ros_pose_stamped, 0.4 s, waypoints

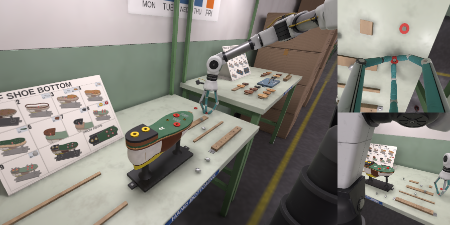R 459 -475 13, 0 0 -100, -57 -82 0, 17, tips 0 -13 200, 14 8 200, -13 8 200. Base. Camera 242 495 482, 39 -80 -45, -89 -46 5
pose: {position: {x: 0.4595, y: -0.4747, z: 0.0126}, orientation: {x: -0.954, y: 0.299, z: 0.000, w: 0.000}}
gripper: {position: 0.0168}
thumb: {thumb_x: 0.0000, thumb_y: -0.0130, thumb_z: 0.2002}
index: {index_x: 0.0140, index_y: 0.0083, index_z: 0.1997}
middle: {middle_x: -0.0132, middle_y: 0.0076, middle_z: 0.2001}
base: {forward: 0.0000, left: 0.0000, turn_left: 0.000}

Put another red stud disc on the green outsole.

pose: {position: {x: 0.4597, y: -0.4753, z: 0.0195}, orientation: {x: -0.954, y: 0.299, z: 0.000, w: 0.000}}
gripper: {position: 0.0000}
thumb: {thumb_x: 0.0000, thumb_y: -0.0068, thumb_z: 0.1972}
index: {index_x: 0.0072, index_y: 0.0044, index_z: 0.1966}
middle: {middle_x: -0.0052, middle_y: 0.0034, middle_z: 0.1966}
